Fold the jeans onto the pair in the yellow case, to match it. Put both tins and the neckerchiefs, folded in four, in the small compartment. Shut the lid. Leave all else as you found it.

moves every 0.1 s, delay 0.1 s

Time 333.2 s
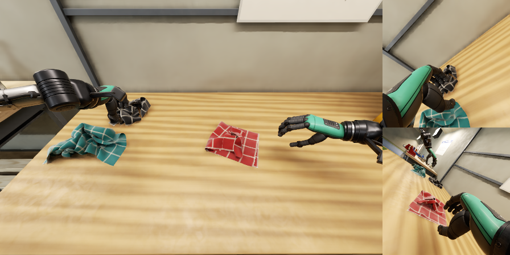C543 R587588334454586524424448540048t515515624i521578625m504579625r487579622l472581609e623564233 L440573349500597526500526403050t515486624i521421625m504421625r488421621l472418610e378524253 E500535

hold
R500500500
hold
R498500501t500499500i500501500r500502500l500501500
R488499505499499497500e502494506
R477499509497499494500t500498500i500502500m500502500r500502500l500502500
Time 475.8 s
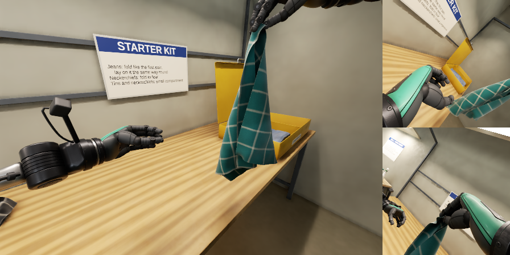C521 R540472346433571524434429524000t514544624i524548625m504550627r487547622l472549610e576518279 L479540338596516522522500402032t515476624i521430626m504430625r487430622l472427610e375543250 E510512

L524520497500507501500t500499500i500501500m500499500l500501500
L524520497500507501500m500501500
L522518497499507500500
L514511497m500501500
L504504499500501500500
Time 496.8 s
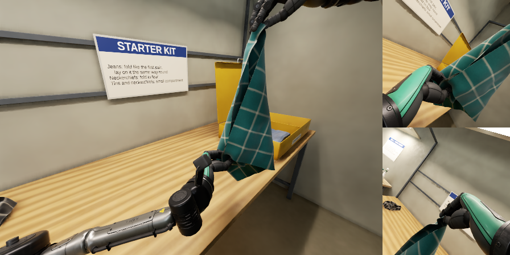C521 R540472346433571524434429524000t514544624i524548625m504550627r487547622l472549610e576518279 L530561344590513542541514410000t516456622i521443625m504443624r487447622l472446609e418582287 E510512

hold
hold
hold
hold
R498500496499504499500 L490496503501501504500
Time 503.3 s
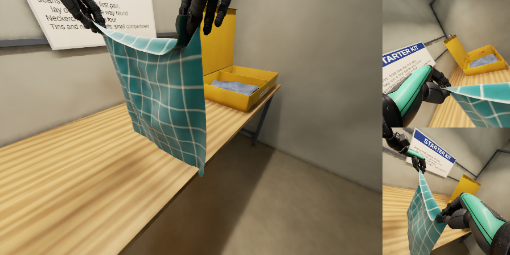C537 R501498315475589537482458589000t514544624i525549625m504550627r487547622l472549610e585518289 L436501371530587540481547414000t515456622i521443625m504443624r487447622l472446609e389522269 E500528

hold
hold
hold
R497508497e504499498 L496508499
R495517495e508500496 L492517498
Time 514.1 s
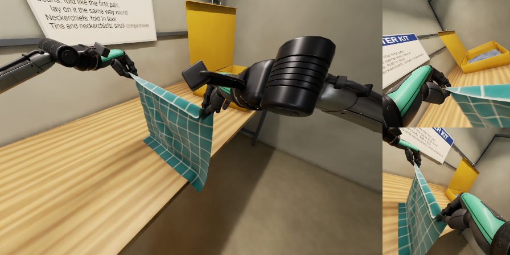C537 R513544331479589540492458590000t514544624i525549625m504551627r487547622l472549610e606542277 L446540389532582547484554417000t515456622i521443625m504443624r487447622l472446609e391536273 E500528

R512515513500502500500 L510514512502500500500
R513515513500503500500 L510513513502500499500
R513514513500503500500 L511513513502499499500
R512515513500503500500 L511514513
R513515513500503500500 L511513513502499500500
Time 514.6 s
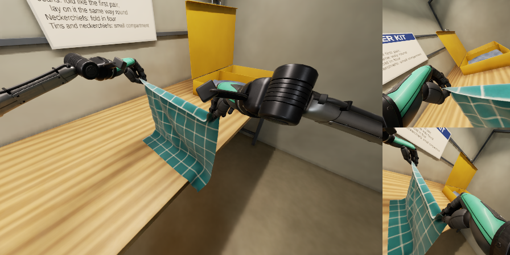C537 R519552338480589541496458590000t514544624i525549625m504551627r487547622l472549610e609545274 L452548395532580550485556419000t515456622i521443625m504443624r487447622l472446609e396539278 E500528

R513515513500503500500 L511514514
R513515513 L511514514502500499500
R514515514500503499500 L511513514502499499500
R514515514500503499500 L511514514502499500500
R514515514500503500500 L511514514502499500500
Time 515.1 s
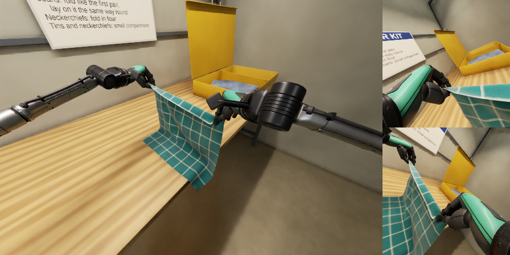C537 R525559345483589542500458591000t514544624i525549625m504551627r487547622l472549610e611548271 L459555403532579552486559420000t515456622i521443625m504443624r487447622l472446609e403543283 E500528

R514515514500503500500 L511513514502499499500
R514514514500503500500 L512512514502499499500
R514513514500503500500 L511511514502499499500
R514512514500503500500 L511510514502500500500
R514511513500503499500e502499497 L511509514502500500500
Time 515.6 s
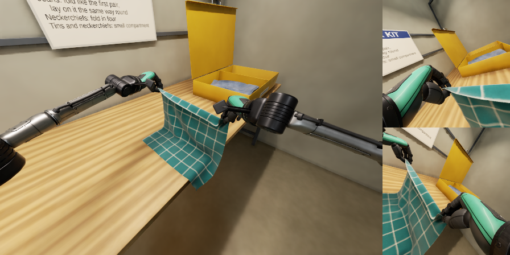C537 R532566353484589542504458591000t514544624i525549625m504551627r487547622l472549610e612551269 L465562410533577555487561422000t515456622i521443625m504443624r487447622l472446609e412546289 E500528

R514510513 L511508515502499500500
R513509513500502500500 L511508514502499499500
R514510514500503500500 L511508514
R513509513 L510507514502499500500
R508505508 L506503509
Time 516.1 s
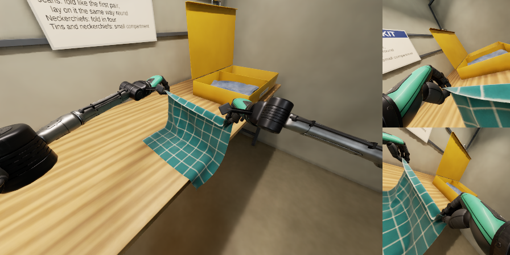C537 R539571361486589543508458590000t514544624i525549625m504551627r487547622l472549610e613551268 L472567418533575557488564424000t515456622i521443625m504443624r487447622l472446609e425547293 E500528

R504502502500501499500
hold
hold
hold
hold
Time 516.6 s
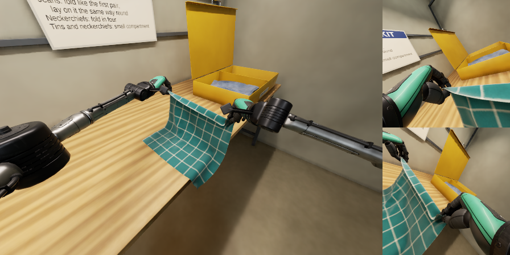C537 R540572362487589543508457590000t514544624i525549625m504551627r487547622l472549610e613551268 L473568420533574558488564424000t515456622i521443625m504443624r487447622l472446609e426547294 E500528

hold
hold
hold
hold
R496503493 L495505494500501500500
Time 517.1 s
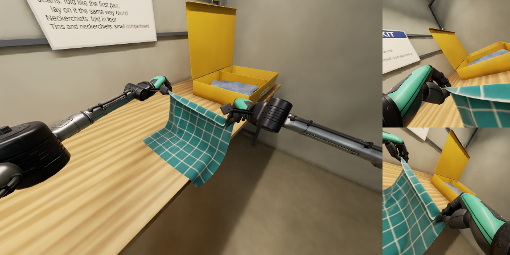C537 R540572362486589543508457590000t514544624i525549625m504551627r487547622l472549610e613551268 L473568420533574558488564424000t515456622i521443625m504443624r487447622l472446609e426547294 E500528

R490504486502500499500 L491510488
R487505482 L489512485499501501500
R487506482502501499500 L489511484500502501500
R488507484502501499500 L490511484500502501500
R488508485503500500500 L490513485499502501500
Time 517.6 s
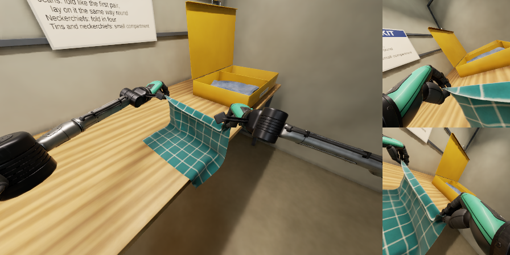C537 R534574355488588546509454589000t514544624i525549625m504551627r487547622l472549610e612554268 L468573414533575558486564425000t515456622i521443625m504443624r487447622l472446609e416552289 E500528

R488508485502500500500 L490512485
R488509485502500499500 L489511485500502500500
R488510485e497505503 L488511485
R488511485502500499500e496505503 L488511485500501501500e483502489
R489512486 L489512485499501501500e484500489
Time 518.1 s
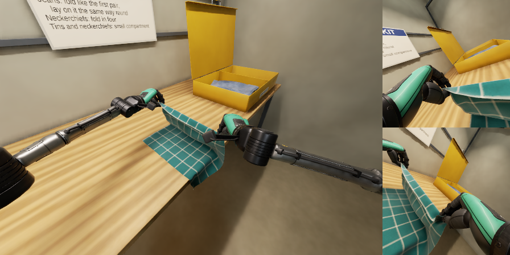C537 R528579347488586550508451587000t514544624i525549625m504551627r487547622l472549610e610558269 L463580406534575557483564425000t515456622i521443625m504443624r487447622l472446609e407556283 E500528

R489512486502501500500 L489509486500502501500e485500489
R489513486 L489512486
R489512487502500500500 L489511487
R490512488502500499500 L489511487499502500500
R490512487 L489511487499502501500
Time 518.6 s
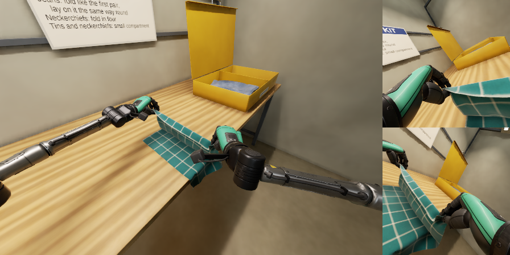C537 R522586341489584553508448585000t514544624i525549625m504551627r487547622l472549610e607563270 L457586399534576556481563425000t515456622i521443625m504443624r487447622l472446609e400557277 E500528

R490512487501500499500 L490510487
R490512488502500499500 L490513487500501501500
R490512488502500500500 L490512488500502501500
R491512488502501500500 L491512489
R491512489 L492511490
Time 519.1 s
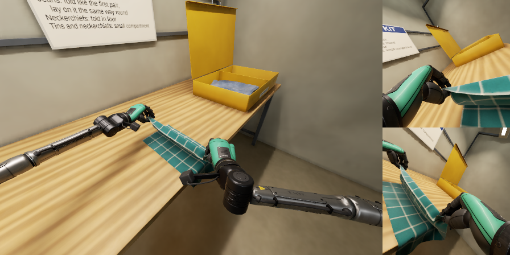C537 R517592334490582556508445583000t514544624i525549625m504551627r487547622l472549610e603569270 L451592393534577554478563425000t515456622i521443625m504443624r487447622l472446609e395558272 E500528

R492513490502500499500e493507502 L492513490500501501500
R492513490502500499500 L492512491500502501500
R493513490502500500500 L493512491499502501500
R493513491502500500500 L493512491499502501500
R493513491503500499500 L494513492500502501500
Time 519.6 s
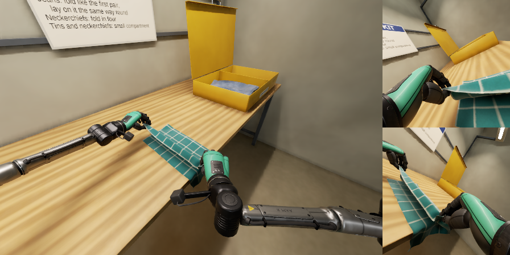C537 R512599329491580559508442581000t514544624i525549625m504551627r487547622l472549610e600574270 L447599388534578553475562426000t515456622i521443625m504443624r487447622l472446609e392557269 E500528

R494513492503501499500 L493513493
R495512493 L494512493500501501500
R497507495501500500500 L497507496
L499502499
R500500500
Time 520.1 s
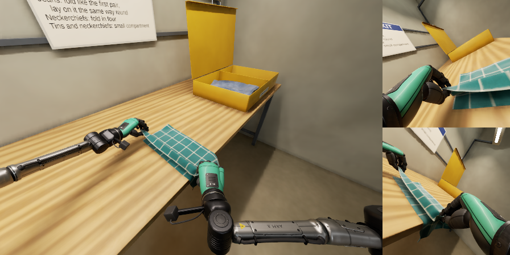C537 R510605326492578562507439579000t514544624i525549625m504551627r487547622l472549610e597577269 L444605385534578553473562426000t515456622i521443625m504443624r487447622l472446609e391557268 E500528

hold
hold
hold
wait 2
R506492506499500500500 L506493506
R511484513498500500500e511486502 L511486512500499499500
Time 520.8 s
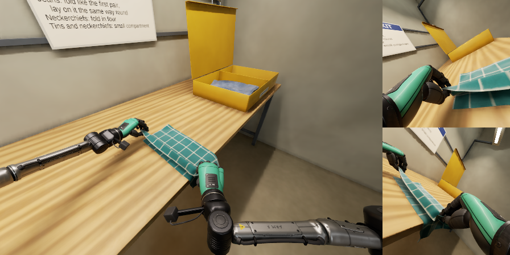C537 R510604327492579561507439579000t514544624i525549625m504551627r487547622l472549610e598576270 L445604386534578553473562426000t515456622i521443625m504443624r487447622l472446609e391557269 E500528

R514482516498500501500e513483502 L514482515500498499500
R514482515497500501500 L513483515500498499500
R514482515497500500500 L513483515500498499500
R513482515498500500500 L513482515
R513483515498500501500 L512483515501498499500
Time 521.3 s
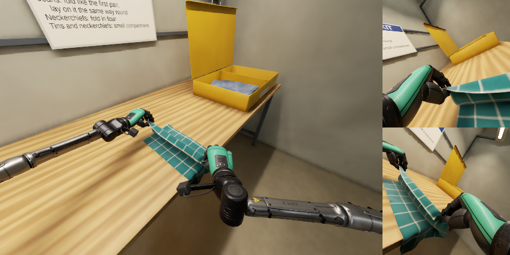C537 R517594335491581558508443582000t514544624i525549625m504551627r487547622l472549610e604568270 L452595394534577553476562425000t515456622i521443625m504443624r487447622l472446609e396556275 E500528

R514483516497500501500 L512484516
R514483517497500501500 L513484516500498499500
R515482518496500501500 L515481517500497499500
R517481518496500501500e510481498 L516482518500497498500
R517480519496499501500 L516481519501497498500
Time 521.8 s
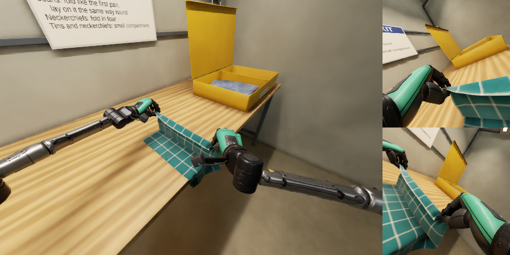C537 R525585344489585552509448585000t514544624i525549625m504551627r487547622l472549610e609560269 L460586403534576555481563425000t515456622i521443625m504443624r487447622l472446609e404556282 E500528

R517480520497499501500 L516480519501497499500
R516482519496500500500 L515482519501497499500
R514483517496500501500 L513483517501497499500
R512486514496500501500 L511486514500497498500
R510489510497500501500 L509490510
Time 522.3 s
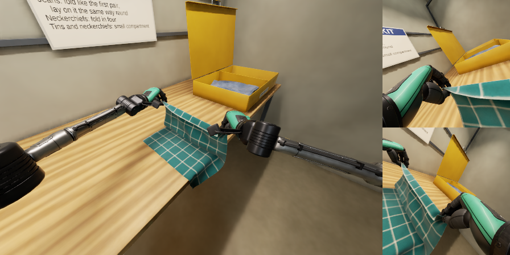C537 R533576354487588546509455589000t514544624i525549625m504551627r487547622l472549610e612554268 L468577412533575557486564424000t515456622i521443625m504443624r487447622l472446609e415554288 E500528

R506493506497500501500 L505493506501498499500
R502498501499500500500 L501498501
R497503496501500499500 L496504497500500500500
R493508492502500499500 L493508493500501501500
R491511489502500499500 L491510490500502501500
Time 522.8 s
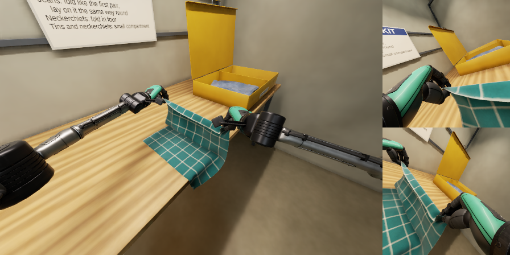C537 R533576354487588545508456589000t514544624i525549625m504551627r487547622l472549610e612554268 L468577412533575558487564424000t515456622i521443625m504443624r487447622l472446609e416555288 E500528

R491512488502501500500 L490512489
R491512488503501500500 L490512489500501501500
R491513489 L491513490500502501500
R491512490502500499500e498505501 L492511490500502501500
R492511490503500499500e498505501 L492511490500502501500
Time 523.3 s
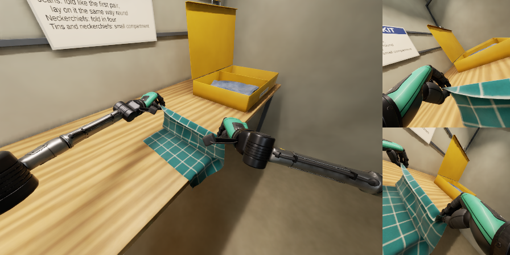C537 R528583348488586549508452587000t514544624i525549625m504551627r487547622l472549610e610558268 L463584407533575557484564425000t515456622i521443625m504443624r487447622l472446609e409558284 E500528

R492512490503500499500e497507501 L492512490
R492513489502500499500 L492513490499502501500
R492512489502501499500 L491512490
R491513489502501500500 L491512490500502501500
R491514489503500500500 L491514489500502501500
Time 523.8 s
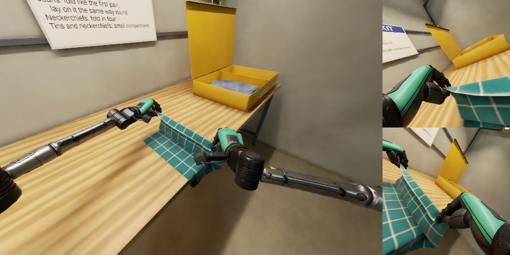C537 R524590343490584553508448585000t514544624i525549625m504551627r487547622l472549610e608563269 L459590401534576555480563425000t515456622i521443625m504443624r487447622l472446609e404559280 E500528

R491515488503500499500 L491514489500502501500
R490515487503500499500 L490515488499502501500
R489515487503500499500 L490515488500502501500
R489516487503500499500 L489516488500502501500
R490516487503501499500 L490516488499502501500
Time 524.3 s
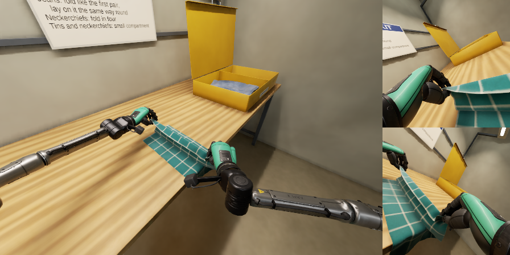C537 R518598337491581558507443582000t514544624i525549625m504551627r487547622l472549610e605569268 L453599395534577554477563426000t515456622i521443625m504443624r487447622l472446609e399559276 E500528

R491515488503501500500e492510501 L491513489500502501500
R492513489 L492512490500501501500
R493511491501500500500 L493512491500501501500
R493510491501500499500 L493510492
R494510492501500499500 L493510492499501501500
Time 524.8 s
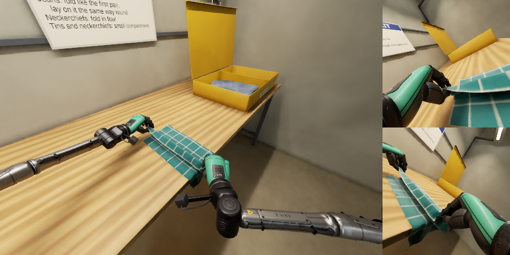C537 R514605331492579561508440579000t514544624i525549625m504551627r487547622l472549610e601574268 L449606390534577553474562426000t515456622i521443625m504443624r487447622l472446609e395560272 E500528

R494509492501500500500 L494508493
R495507494501500500500 L495506494500501500500
R497504496 L497505496
hold
hold
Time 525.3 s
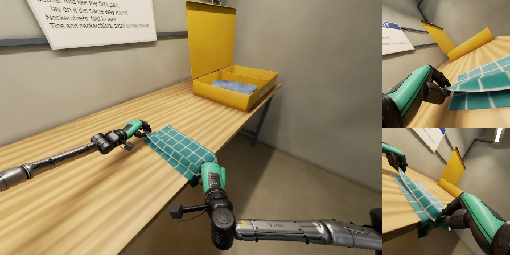C537 R512608329492578562507439579000t514544624i525549625m504551627r487547622l472549610e599577268 L447609387534578553473562426000t515456622i521443625m504443624r487447622l472446609e394560271 E500528

hold
hold
R506489506499500500500 L505488505500499500500
R511478513498500501500 L510478511500498499500
R513473515497500501500e512481503 L513473514
R513474514497500501500e511481504 L513475514500498499500
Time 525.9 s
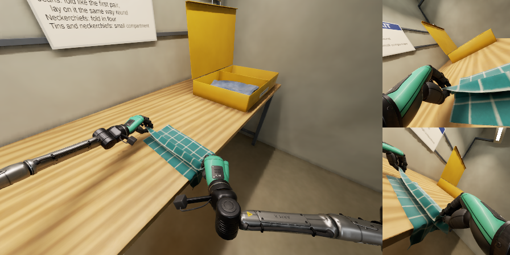C537 R515601333491580560508441580000t514544624i525549625m504551627r487547622l472549610e602572269 L450602391534578553474562426000t515456622i521443625m504443624r487447622l472446609e396558273 E500528

R512475514497500500500e511482502 L512475514
R512476514497500500500 L511477513500498499500
R512476514497500501500 L511475514501498498500
R513479514496500501500 L512480513501497498500
R512478514497500501500 L512478513
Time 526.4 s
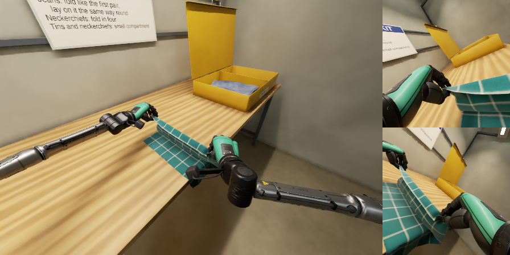C537 R522589341490583554508446584000t514544624i525549625m504551627r487547622l472549610e607564269 L457589399534576555479563425000t515456622i521443625m504443624r487447622l472446609e401557278 E500528

R512479514497500501500 L511480513500498499500
R511478514497499501500 L511477513500498499500
R512478514496500500500 L511479513500497499500
R511478513496500501500e505484502 L511478513501497499500
R511480513497500501500 L510481513501498499500
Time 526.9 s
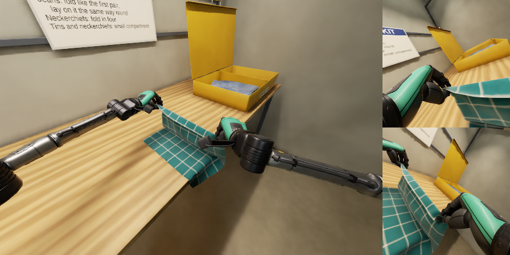C537 R528577348488586549508452587000t514544624i525549625m504551627r487547622l472549610e610556269 L463578406533576556483564425000t515456622i521443625m504443624r487447622l472446609e407555284 E500528

R512483513497500501500 L511482513501498498500
R512485513497500501500 L511485513500497498500
R512488514497500501500 L511490513500497499500
R512492514497500500500 L511493514501498499500
R513497515498500500500 L513497515
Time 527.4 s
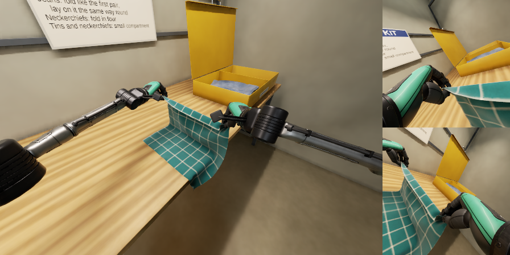C537 R534570355487589544509457590000t514544624i525549625m504551627r487547622l472549610e612552269 L469571413533574558488564424000t515456622i521443625m504443624r487447622l472446609e416553289 E500528

R514501516 L514500516
R514503515500500500500 L513502515
R512504512 L511503513
R508505508 L507505509
R504508505 L503507506500499500500e514492505
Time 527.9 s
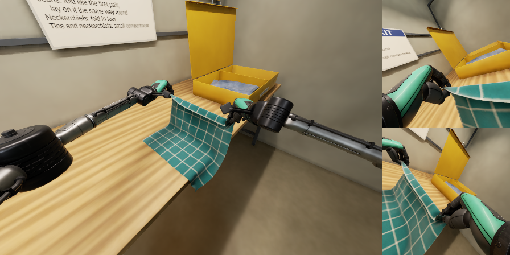C537 R540572362487589543509458590000t514544624i525549625m504551627r487547622l472549610e613552268 L475573420533574558488565425000t515456622i521443625m504443624r487447622l472446609e428548294 E500528

R502512503 L501511504e512496503
R502516502 L501514503e512502502
R502519501 L501520502e512511501
R501520500 L501520501e512517499
R501513500 L500514501
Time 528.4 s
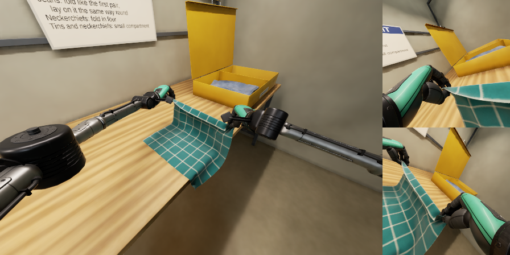C537 R541581363487589543509458590000t514544624i525549625m504551627r487547622l472549610e613555267 L476581421533574558489564424000t515456622i521443625m504443624r487447622l472446609e434551295 E500528

hold
R500500499
hold
hold
hold
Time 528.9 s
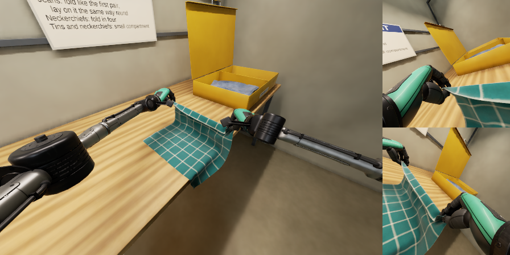C537 R541582364487589543509458590000t514544624i525549625m504551627r487547622l472549610e613555267 L476583422533574558489564424000t515456622i521443625m504443624r487447622l472446609e436553295 E500528

hold
R500499499
hold
hold
hold
R500500499 L499499499
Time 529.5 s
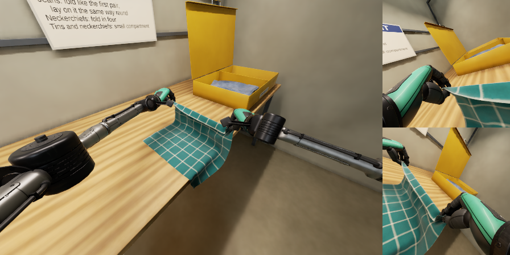C537 R541582363487589543509458590000t514544624i525549625m504551627r487547622l472549610e613555267 L476583422533574558489564424000t515456622i521443625m504443624r487447622l472446609e436553295 E500528

R497501496 L496499497
R494502493 L494502493
R492502491e500500500 L494505490499501500500e478502496
R493501490501500500500 L493503489
R493507490 L491506490
